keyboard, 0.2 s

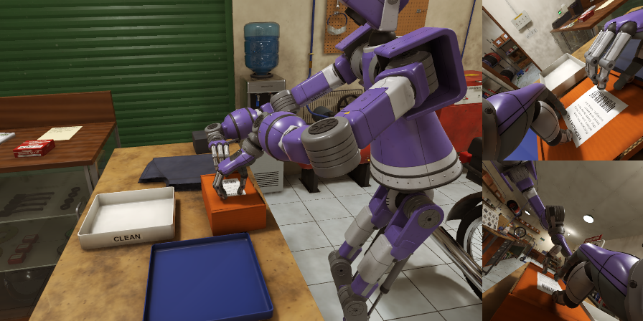R -62 451 972, 14 67 -73, 5 -74 -67, 28, tips 16 22 124, 20 65 126, 4 65 125, -12 64 121. L -40 467 857, -1 100 0, 99 1 14, 30, tips 15 -24 124, 21 -69 126, 4 -70 125, -13 -70 121. Camera 1402, -1 40 92, 100 3 0

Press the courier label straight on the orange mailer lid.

R> r1 x5 thumb 0 5 0
